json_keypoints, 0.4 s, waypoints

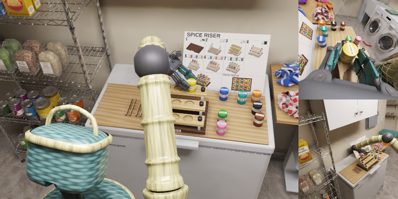R 793 -263 173, -41 -71 -58, -86 51 -1, 48. Camera -277 -271 1077, 72 14 -68, 11 -99 -8
{"arm": {"points": [841.8, -177.9, 241.8, 821.8, -279.9, 173.1, 763.5, -245.7, 172.4]}}

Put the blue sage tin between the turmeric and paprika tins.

{"arm": {"points": [841.6, -178.0, 260.3, 821.7, -280.1, 191.7, 763.5, -246.0, 190.9]}}
